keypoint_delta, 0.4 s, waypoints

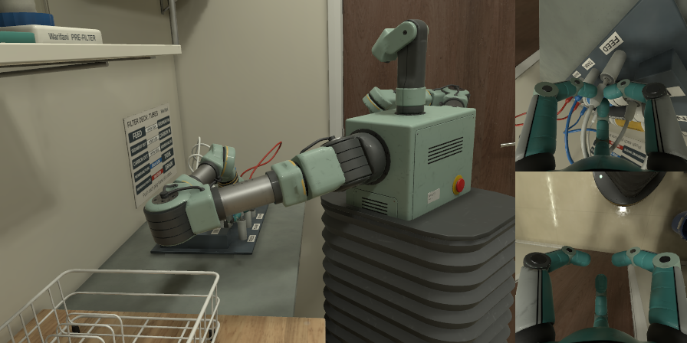R 428 412 1391, 20 97 -16, -79 25 57, 33, tips 0 -24 133, 21 13 133, -21 12 132. L -78 457 1199, 14 82 56, -38 57 -73, 11, tips 0 12 131, 13 -7 131, -13 -4 131. Base. Camera 552, -2 27 96, 100 6 0

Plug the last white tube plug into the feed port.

R500500500504499498497501503t500500500i501500499m499500500 L500503500504494508495507492t500499500i484505487m517500488 B500500500
